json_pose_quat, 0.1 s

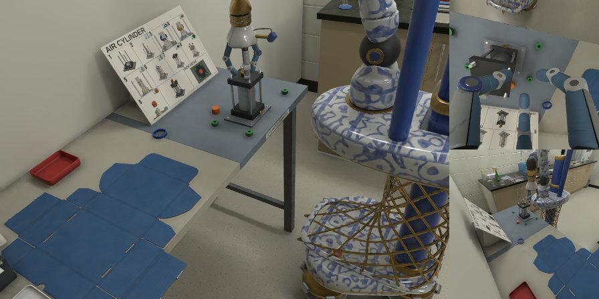R 393 200 1021, 0 0 -100, 30 96 0, 42, tips 0 -29 147, 25 15 147, -25 15 146. Base. Camera -215 1106 1580, 49 -62 -61, -82 -56 -10
{"arm": {"position": [0.393, 0.200, 1.021], "rotation": [0.001, -0.149, -0.989, -0.002], "gripper": 0.042, "thumb": [0.000, -0.029, 0.147], "index": [0.025, 0.015, 0.147], "middle": [-0.025, 0.015, 0.146]}, "base": [0.000, 0.000, 0.000]}

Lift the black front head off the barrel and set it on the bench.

{"arm": {"position": [0.417, 0.165, 1.046], "rotation": [0.002, -0.132, -0.991, 0.002], "gripper": 0.043}}
